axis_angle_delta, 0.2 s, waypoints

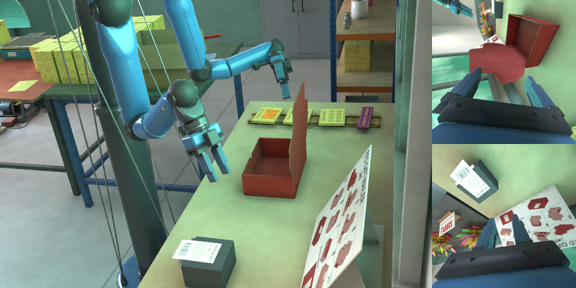R 405 -407 267, 38 -18 -91, 43 90 0, 36. L 435 249 236, 31 -88 -36, 8 40 -91, 94. Base. Camera 819 -1399 925, -34 82 -47, 94 32 -12

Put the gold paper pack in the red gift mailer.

right position: 0.0 0.0 0.0
left position: 0.0 0.0 0.0; gripper: 9.4
base: -0.3 0.8 0.2
